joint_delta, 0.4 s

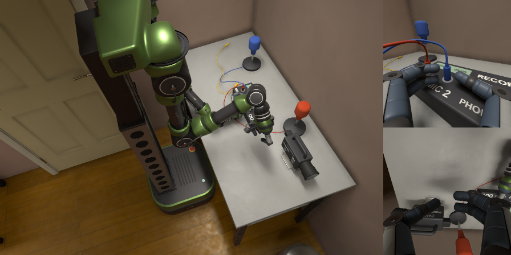R joints 6 -7 129 140 106 58, 396 -321 1069, 0 0 -100, -17 99 0, 22, tips 0 -20 130, 12 19 130, -12 19 130. L joints -58 5 53 -106 -57 -151, 485 2 925, 82 58 0, 57 -81 -15, 25, tips 0 22 130, 12 -21 130, -12 -21 130. Torso joints 776. Base. Camera 26 -808 2134, 8 51 -85, 95 -30 -9

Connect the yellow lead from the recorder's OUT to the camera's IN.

R500500499500500500499t500500500i500500500m500500500 L443477640595371468499t500498499i500500500m500501500 B500500500
